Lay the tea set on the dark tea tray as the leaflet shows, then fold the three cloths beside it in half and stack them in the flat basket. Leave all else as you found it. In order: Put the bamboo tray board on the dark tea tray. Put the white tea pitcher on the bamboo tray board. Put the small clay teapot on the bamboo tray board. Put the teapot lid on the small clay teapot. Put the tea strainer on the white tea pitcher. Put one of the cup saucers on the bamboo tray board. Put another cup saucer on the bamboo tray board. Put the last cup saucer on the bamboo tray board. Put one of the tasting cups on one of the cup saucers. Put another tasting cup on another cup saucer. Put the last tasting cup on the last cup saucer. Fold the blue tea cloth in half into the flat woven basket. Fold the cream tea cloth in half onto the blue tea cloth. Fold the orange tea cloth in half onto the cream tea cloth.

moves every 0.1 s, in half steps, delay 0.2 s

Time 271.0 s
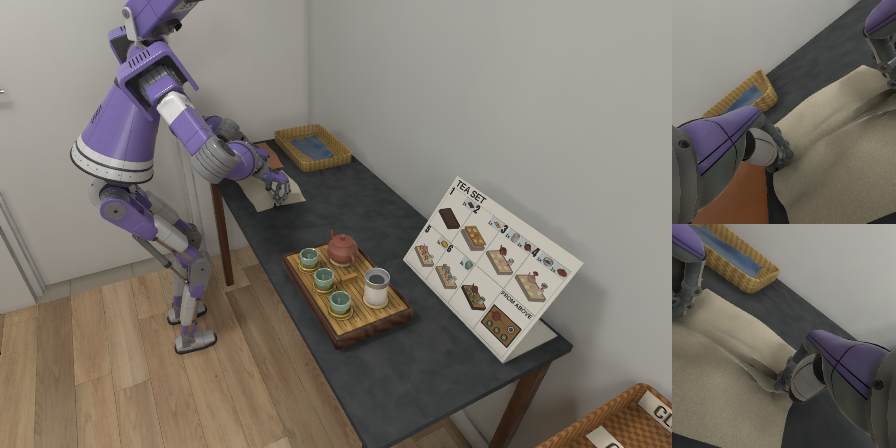C535 R451707583501600501589499546000t511550618i520539621m503557624r487547621e424629501 L430707624502600501411502455000t513441619i522448624m503455623r488453622e350677660

R500490502 L500490500t503496496i499510497m501501499
R500494502 L500494500t502500498i500507498m501499500
R500496500 Lt501501499i500506499
L500498500t499508502i499501501m500497502
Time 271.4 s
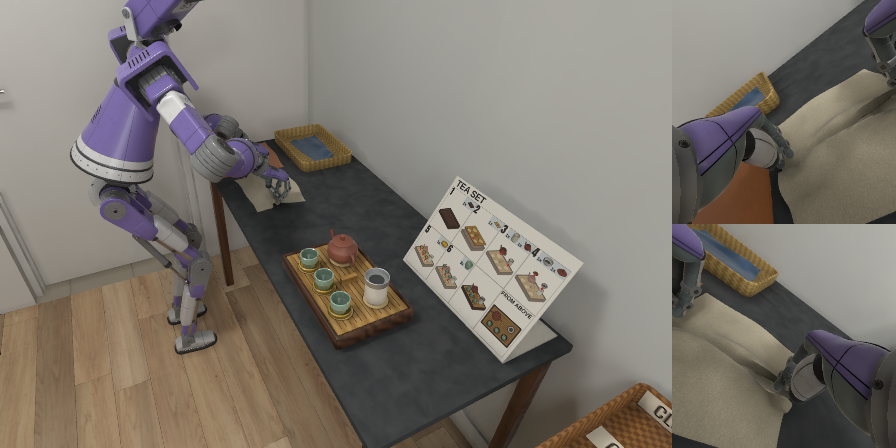C535 R451705583501600501589499546000t511550618i520539621m503557624r487547621e424628501 L430705624501600501411502455000t514443618i523448625m504454623r488450622e351677659

Lt498510503i499499501m499496502
Lt498510502
Li500501500
Li500500499
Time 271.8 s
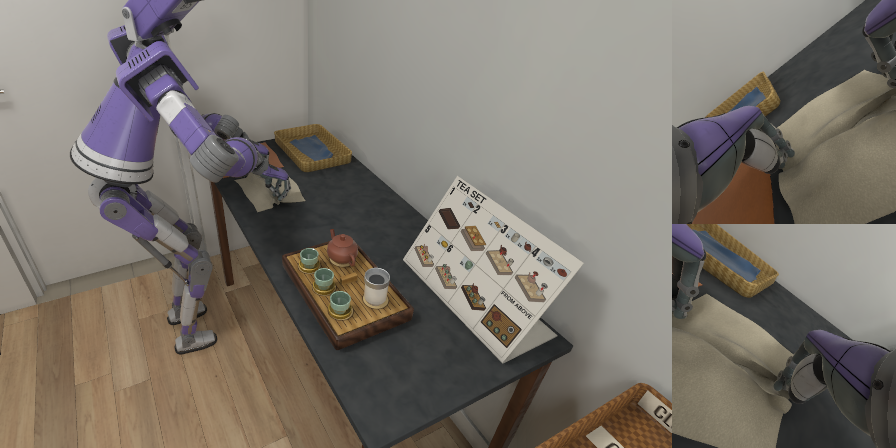C535 R451705583501600501589499546000t511550618i520539621m503557624r487547621e424628501 L430705624501600501411502455000t515446618i524446627m504455623r488449622e351677659

Lt498508502
Lt497508502i500499500
L504500501i501498500
L511500503m499495503
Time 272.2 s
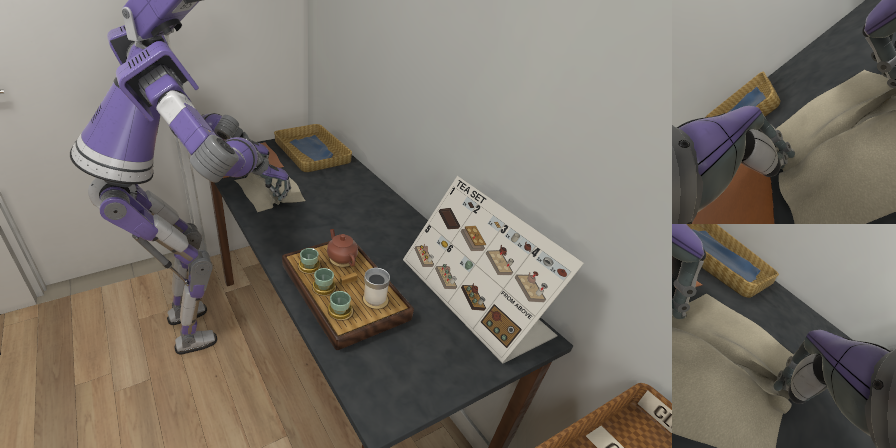C535 R451705583501600501589499546000t511550618i520539621m503557624r487547621e424628501 L430705624501600501411502455000t514448617i524448626m504455623r488449622e351677659

L518500506t496508502
L523500509499500502500t496508501i501497500
L528498512i501496501
L528500512m499494503
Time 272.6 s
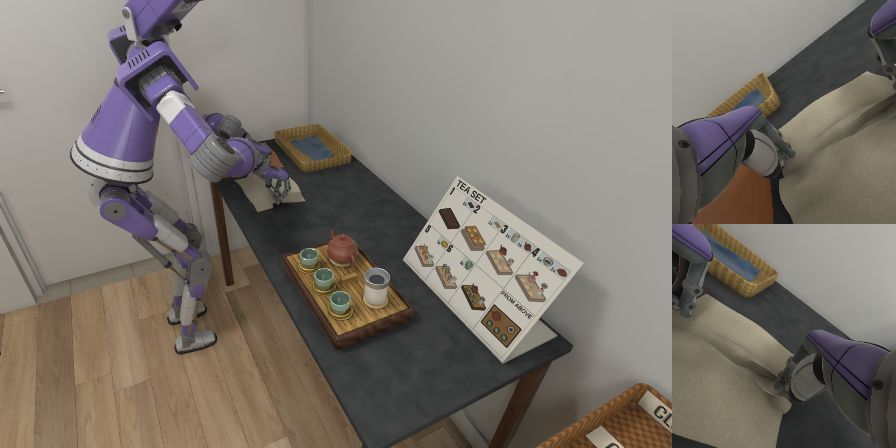C535 R451705583501600501589499546000t511550618i520539621m503557624r487547621e424628501 L433705624501600501411501455000t515449617i524448626m504456623r488449622e353676659

L525502510
L523508509
L516512506
L509514504500500500500
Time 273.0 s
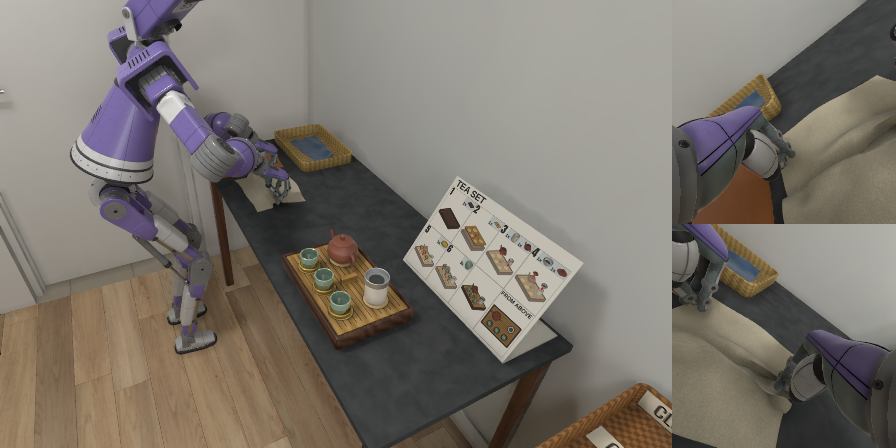C535 R451705583501600501589499546000t511550618i520539621m503557624r487547621e424628501 L439706627500600500411500455000t515450616i525448626m504456623r488449622e357675659

L503512503
L502508501
hold
Lm498494503
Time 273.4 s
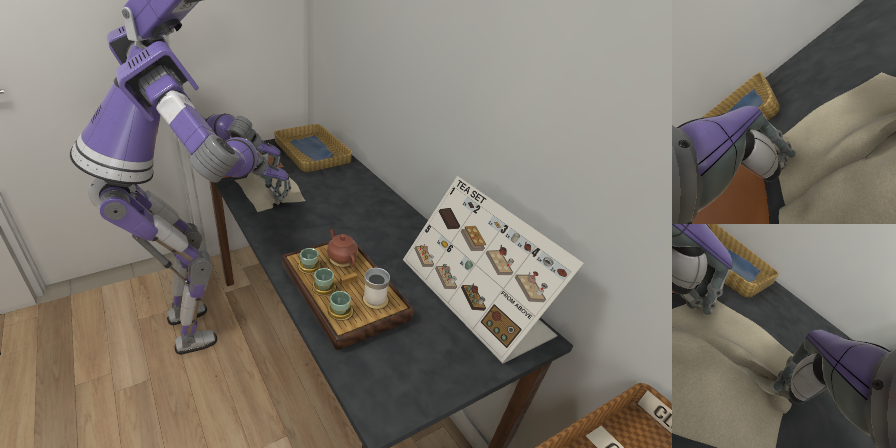C535 R451705583501600501589499546000t511550618i520539621m503557624r487547621e424628501 L441708628500600500411500455000t515450616i525447626m504456623r488449622e357675659

hold
hold
Lt496506502
L498504500
L498506500m500497501e501498506
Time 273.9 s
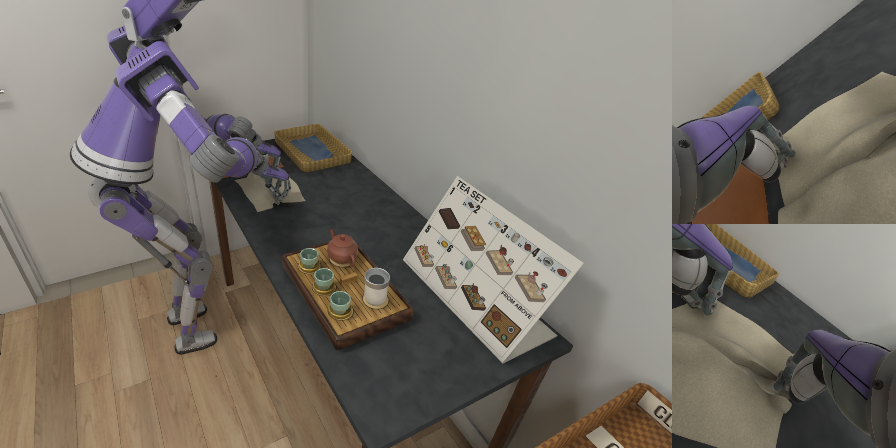C535 R451705583501600501589499546000t511550618i520539621m503557624r487547621e424628501 L441708628500600500411500455000t514451616i525447627m503454624r488449622e357675659

L500506502
L500504502
L500506500498500500500
hold
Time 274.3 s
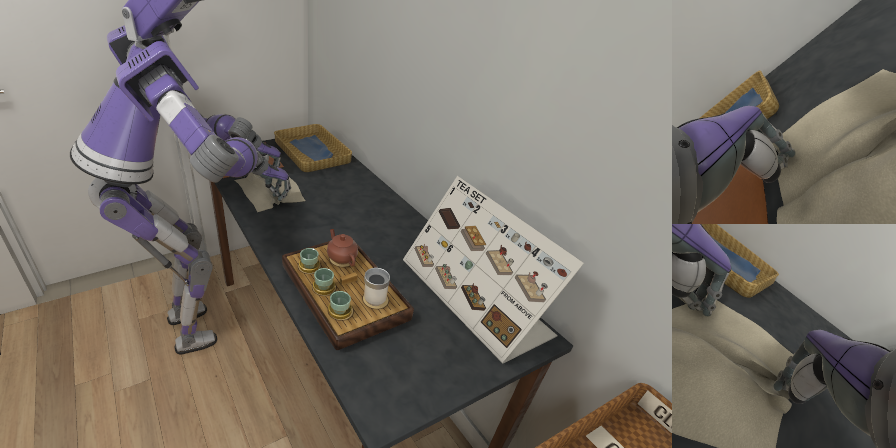C535 R451705583501600501589499546000t511550618i520539621m503557624r487547621e424628501 L441709628500600500411500455000t514451616i525446627m503453624r488449622e357675660

L500500500500500500500t498497501i499502499m500501500r500504500
Lt501483494i498512495m501505497
Lt503470486i497520490m502509495
Lt504470484i496519489m502510494
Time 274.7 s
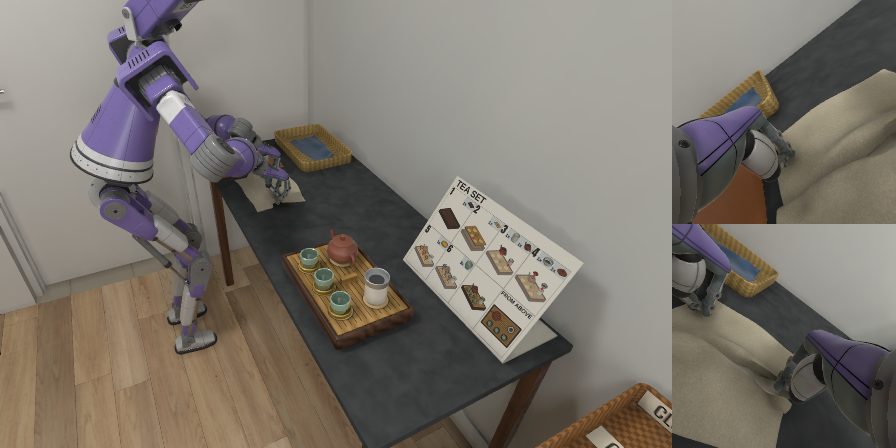C535 R451705583501600501589499546000t511550618i520539621m503557624r487547621e424628501 L441710628500600500411500454000t514449617i525449626m503453625r488452622e357675660

hold
Lt507474484i502517490
Lt507475484m502514492
R502500501 L502502500i501518490
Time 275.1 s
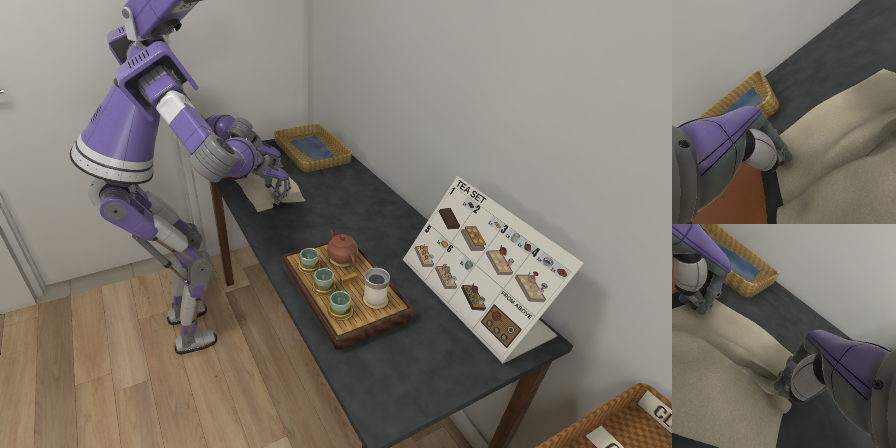C535 R451705583501600501589499546000t511550618i520539621m503557624r487547621e424628501 L440710628500600500411500454000t512443617i519451624m503449626r488453622e357675660

R504498501 L506502500
R507496502 L509502504t507476484i499519489
R509494504 L514500507
R510494506 L515502509
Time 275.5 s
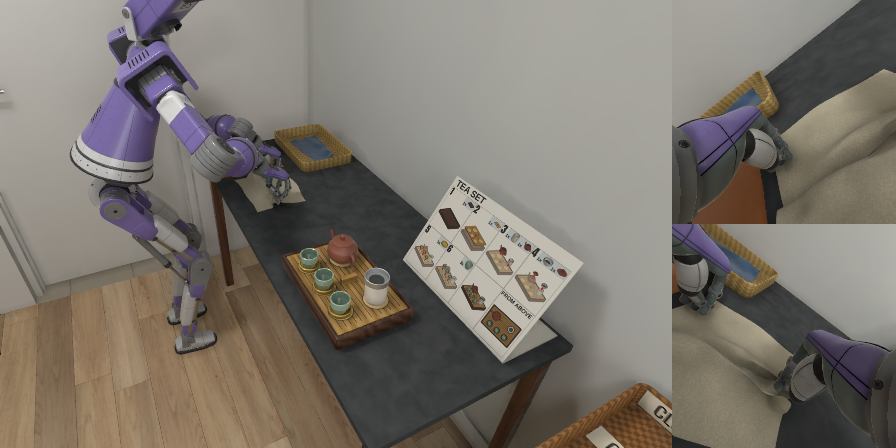C535 R451705583501600501589499546000t511550618i520539621m503557624r487547621e424628501 L441710628500600500411500454000t513442618i520451624m503449626r488453622e357675660

R510494506i498486491 L516502508i498517490
R510494506 L517500510
R512494505 L517500510
R512494507i498485491 L517502510i498517491
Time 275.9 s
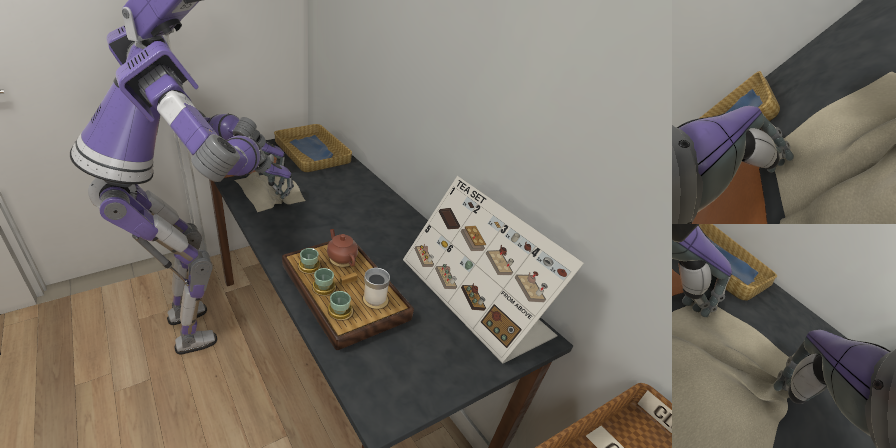C535 R454703584501600501589499546000t511550618i520539621m503557624r487547621e425628502 L445710630500600500411500454000t514441618i521452623m504449625r488453622e360674660

R512492507 L516502508t506477485
R512494505498500500500 L516502508
R512494505 L516500508
R512494505 L517500510t506477484
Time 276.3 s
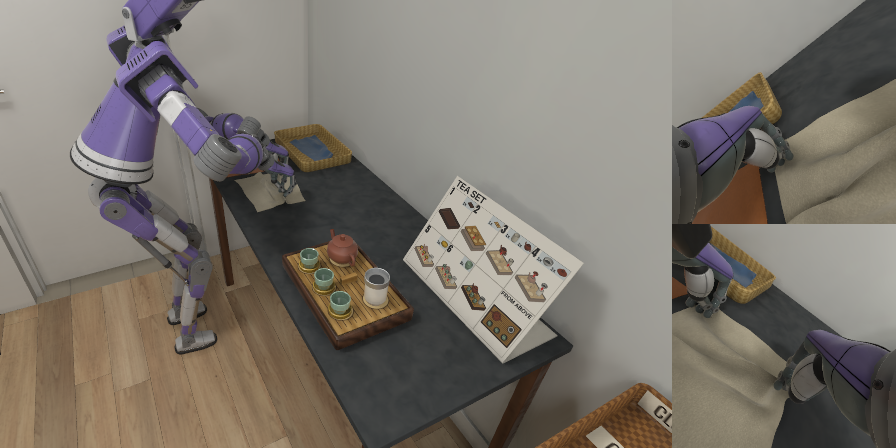C535 R456702585500600500589499546000t511550618i520540622m503557624r487547621e426628503 L448710632500600500411500454000t514440618i521451623m504450625r488453622e362673660

R512492505 L516502508
R508494506 L514502507
R505496505 L512502505
R507498502 L508502506
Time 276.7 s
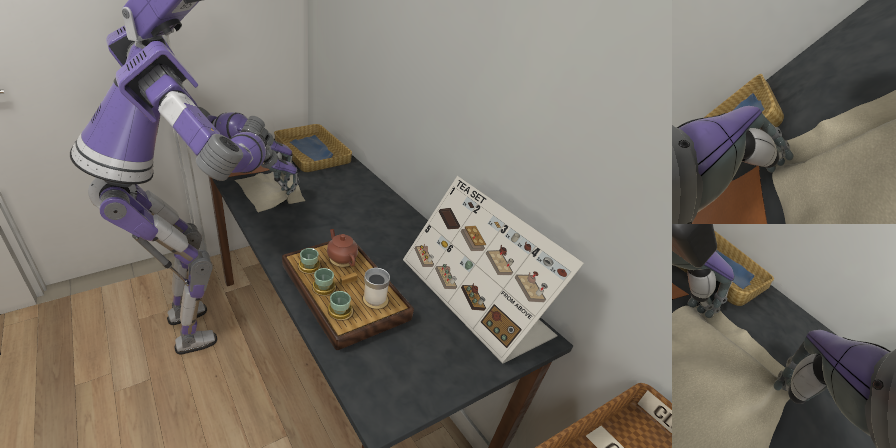C535 R458700586500600500589500546000t511550618i520539621m503557624r487547621e427628503 L451710633500600500411500454000t514440618i521451623m504449625r488453622e364672660

R504498501 L505502505
R502498501
hold
hold
